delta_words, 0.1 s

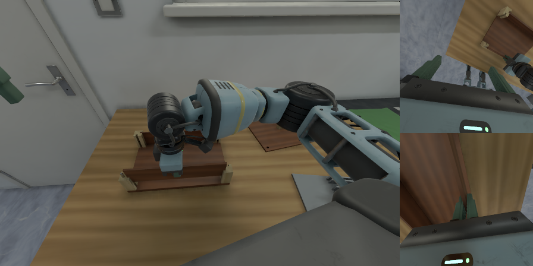R -68 386 223, 0 100 -1, 8 -1 -100, 5. L -335 110 173, 0 100 0, 95 0 31, 110. Base. Head -18 45. Camera 484, 0 71 71, 100 0 0

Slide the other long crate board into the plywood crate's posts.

R down 5 tipaway 0 close 5 L right 0 B500500500
